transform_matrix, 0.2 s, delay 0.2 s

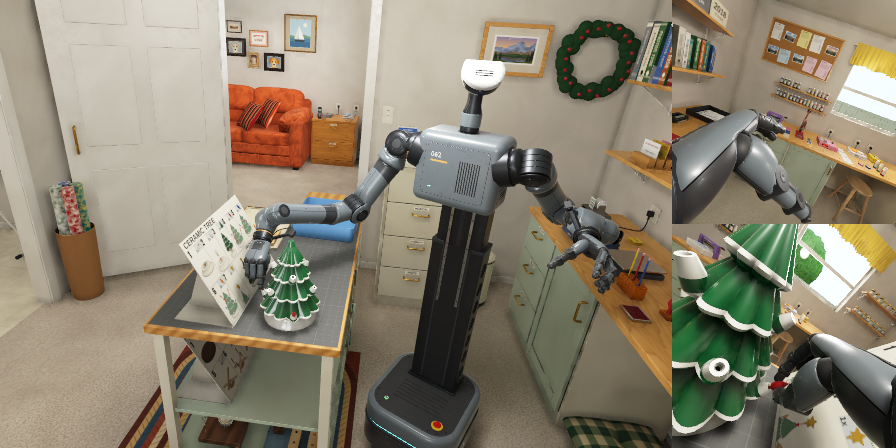R 626 -392 95, 23 17 -96, 89 37 28, 1, tips 16 33 123, 24 56 125, 6 45 65, -13 42 58. L 369 419 338, 83 -33 -46, -47 -86 -22, 96, tips 17 13 122, 29 -106 123, 6 -107 125, -18 -107 121. Base. Camera 1453 450 836, -75 -51 -41, -58 81 5
right matrix: -0.400 0.886 0.232 0.626 0.914 0.369 0.168 -0.392 0.063 0.280 -0.958 0.095; gripper: 0.001; thumb: 0.016 0.033 0.123; index: 0.024 0.056 0.125; middle: 0.006 0.045 0.065; ring: -0.013 0.042 0.058
left matrix: 0.321 -0.465 0.825 0.369 -0.399 -0.857 -0.328 0.419 0.859 -0.224 -0.460 0.338; gripper: 0.096; thumb: 0.017 0.013 0.122; index: 0.029 -0.106 0.123; middle: 0.006 -0.107 0.125; ring: -0.018 -0.107 0.121
base: 0.000 0.000 0.000

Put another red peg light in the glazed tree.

right matrix: -0.400 0.887 0.231 0.625 0.914 0.369 0.167 -0.388 0.063 0.278 -0.958 0.088; gripper: 0.000; thumb: 0.019 0.040 0.121; index: 0.023 0.049 0.123
